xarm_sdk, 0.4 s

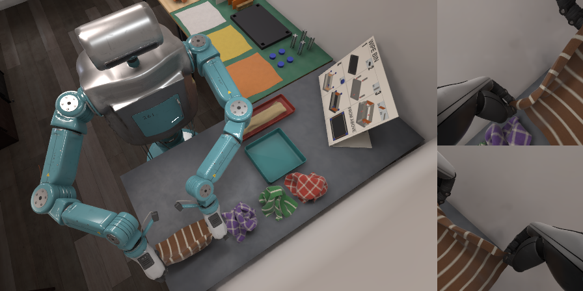R 655 -236 927, 7 0 -100, 100 1 7, 0, tips 14 43 122, 18 55 125, 5 53 123. L 654 -29 886, 7 0 -100, -100 -1 -7, 0, tips 16 -49 122, 23 -54 126, 4 -47 122. Base. Camera 757 -40 1781, -40 19 -90, 51 86 -5
right.set_servo_cartesian([654.8, -235.9, 926.8, 176.0, -0.2, 90.3])
right.set_gripper_position(0)
right.move_thumb(13.7, 43.0, 122.3)
right.move_index(17.9, 55.1, 124.9)
right.move_middle(4.7, 53.3, 123.0)
left.set_servo_cartesian([653.9, -29.1, 886.3, -176.0, -0.1, -89.6])
left.set_gripper_position(0)
left.move_thumb(15.6, -48.6, 121.6)
left.move_index(22.9, -54.3, 125.8)
left.move_middle(4.0, -47.3, 121.9)
base.move(0.0, 0.0, 0.0)

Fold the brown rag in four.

right.set_servo_cartesian([656.2, -236.4, 923.5, 175.9, -0.2, 90.3])
right.move_thumb(18.0, 62.7, 113.3)
right.move_index(19.4, 38.6, 117.8)
right.move_middle(4.9, 49.4, 121.1)
left.set_servo_cartesian([655.7, -28.7, 883.2, -176.2, -0.1, -89.5])
left.move_thumb(17.8, -65.3, 113.1)
left.move_index(19.4, -36.1, 117.6)
left.move_middle(4.4, -46.3, 121.3)
